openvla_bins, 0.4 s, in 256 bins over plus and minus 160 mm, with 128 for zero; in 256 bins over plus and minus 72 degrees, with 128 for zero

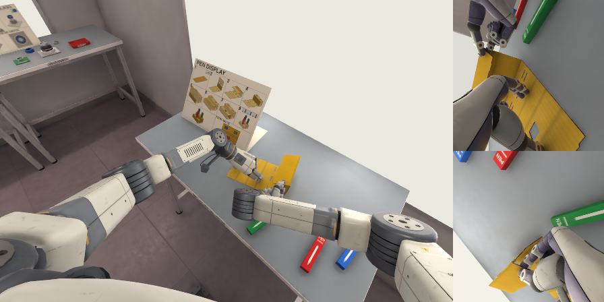R 195 121 716, 58 -55 60, 18 81 56, 0, tips 15 35 124, 18 47 124, 6 44 64, -10 42 57, -22 41 51. L 91 90 848, 33 35 88, -76 -45 47, 88, tips 9 5 124, 21 -98 125, 7 -98 126, -10 -41 65, -21 -40 58. Camera 1559, 0 -66 -75

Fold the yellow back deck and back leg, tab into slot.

117 131 141 95 127 94 0 128 128 128 128 128 128 128 128 128 127 129 128 128 128 128 128 128 128 128 128 128 230 128 128 128 128 128 128 128 128 128 128 128 128 128 128 128
